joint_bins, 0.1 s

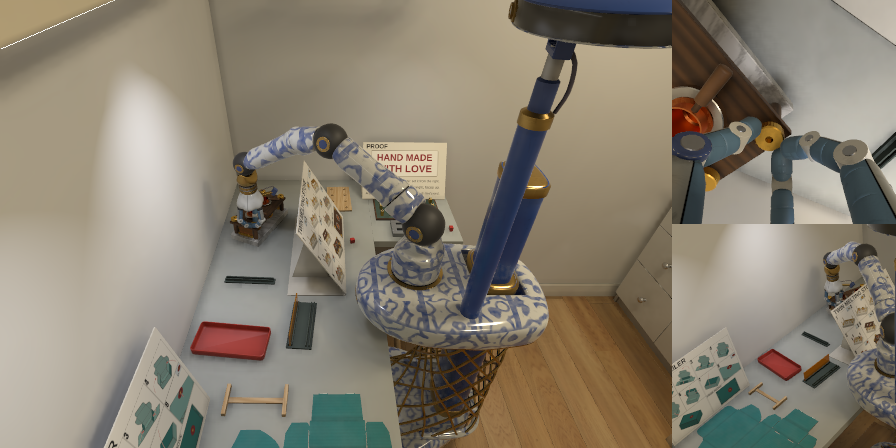R joints 37 57 15 66 -16 58 -109, 581 -292 102, 0 -1 -100, 1 100 -1, 13, tips 0 -30 149, 3 4 139, -8 3 141. Torso joints 578. Base. Camera 308 827 993, -1 -78 -62, -100 1 1

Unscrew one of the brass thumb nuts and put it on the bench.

127 125 129 134 127 125 126 0 128 128 128 128 128 128 128 128 128 128 128 128 128
